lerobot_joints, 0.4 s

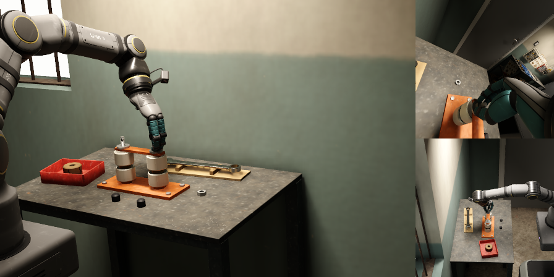R joints -27 48 -37 70 -4 91 125, 506 -43 907, 1 0 -100, -62 -78 0, 10, tips 14 30 103, 20 51 104, 5 54 105. Torso joints 493. Base. Camera -609 -860 1319, 82 50 -28, 51 -86 -6
{"j1.pos": -27.4, "j2.pos": 48.0, "j3.pos": -36.5, "j4.pos": 69.8, "j5.pos": -3.8, "j6.pos": 90.5, "j7.pos": 124.9, "grip.pos": 13, "thumb_x.pos": 14.5, "thumb_y.pos": 29.5, "thumb_z.pos": 103.2, "index_x.pos": 20.2, "index_y.pos": 50.8, "index_z.pos": 104.2, "middle_x.pos": 5.2, "middle_y.pos": 53.8, "middle_z.pos": 104.7, "t1.pos": 493.3, "forward.pos": 0.0, "left.pos": 0.0, "turn_left.pos": 0.0}

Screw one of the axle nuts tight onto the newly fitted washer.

{"j1.pos": -17.9, "j2.pos": 57.1, "j3.pos": -36.7, "j4.pos": 53.4, "j5.pos": 10.6, "j6.pos": 108.0, "j7.pos": 145.2, "grip.pos": 0, "thumb_x.pos": 18.5, "thumb_y.pos": 40.5, "thumb_z.pos": 99.2, "index_x.pos": 19.3, "index_y.pos": 47.0, "index_z.pos": 102.5, "middle_x.pos": 5.2, "middle_y.pos": 45.7, "middle_z.pos": 101.7, "t1.pos": 493.2, "forward.pos": -0.1, "left.pos": 0.0, "turn_left.pos": 0.0}
